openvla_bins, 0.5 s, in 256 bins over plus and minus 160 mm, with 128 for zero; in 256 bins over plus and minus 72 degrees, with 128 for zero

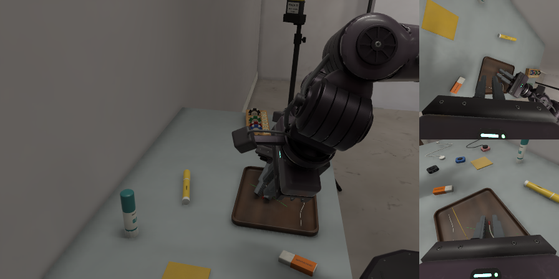R 119 115 763, -49 84 -24, -77 -29 57, 14. L 101 73 572, -18 48 86, 2 -87 50, 13. Camera 462, 0 -90 -44

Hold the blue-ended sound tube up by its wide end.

128 128 128 128 128 128 19 128 128 128 128 128 128 29
